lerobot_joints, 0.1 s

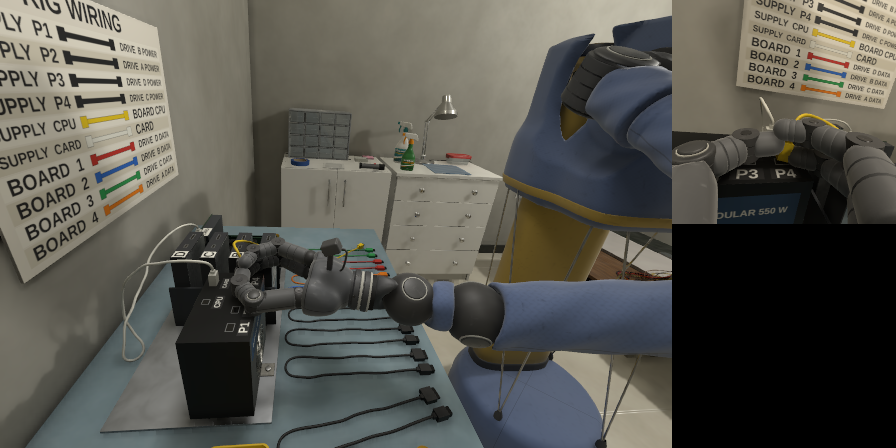R joints 67 -1 110 106 -18 -3 21, 383 -1007 967, -20 -98 4, -97 21 12, 0, tips 0 -11 158, 15 -1 158, -15 14 161. Torso joints 684. Base. Camera 788 -901 1231, -91 9 -41, 7 100 7
{"j1.pos": 67.1, "j2.pos": -0.7, "j3.pos": 110.3, "j4.pos": 106.2, "j5.pos": -17.7, "j6.pos": -2.9, "j7.pos": 21.4, "grip.pos": 0, "thumb_x.pos": 0.0, "thumb_y.pos": -11.0, "thumb_z.pos": 158.0, "index_x.pos": 15.2, "index_y.pos": -0.7, "index_z.pos": 157.8, "middle_x.pos": -15.2, "middle_y.pos": 14.1, "middle_z.pos": 160.9, "t1.pos": 683.5, "forward.pos": 0.0, "left.pos": 0.0, "turn_left.pos": 0.0}

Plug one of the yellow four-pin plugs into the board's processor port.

{"j1.pos": 67.2, "j2.pos": -0.8, "j3.pos": 110.3, "j4.pos": 106.2, "j5.pos": -17.6, "j6.pos": -2.9, "j7.pos": 21.4, "grip.pos": 1, "thumb_x.pos": 0.0, "thumb_y.pos": -14.1, "thumb_z.pos": 158.1, "index_x.pos": 15.2, "index_y.pos": 11.9, "index_z.pos": 159.8, "middle_x.pos": -15.2, "middle_y.pos": 12.1, "middle_z.pos": 159.9, "t1.pos": 683.4, "forward.pos": 0.0, "left.pos": 0.1, "turn_left.pos": 0.0}
